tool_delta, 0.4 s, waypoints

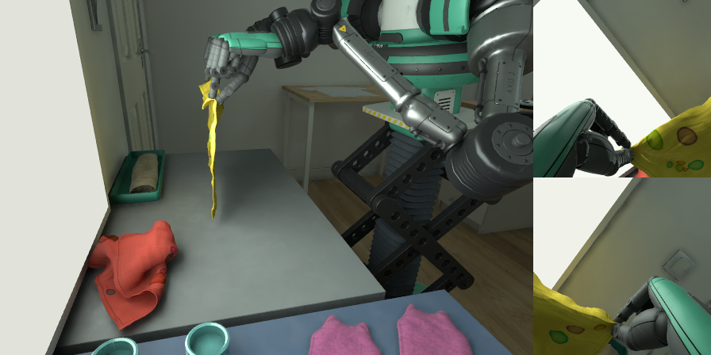R -136 87 823, -47 88 -11, -85 -48 -22, 0, tips 15 39 125, 17 51 126, 6 45 63, -10 43 56, -22 41 51. L -88 88 583, -47 88 -7, 87 48 12, 0, tips 14 -36 125, 17 -50 125, 6 -45 63, -10 -43 56, -22 -42 51. Base. Camera 1089, 1 39 92, 100 -2 0

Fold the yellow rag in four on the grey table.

R482515488494498503501t502517493i502483493m500499501r499500500l500500500 L512490484506496492501t502481493i503516494m500501501r500500500l500500500 B500500500
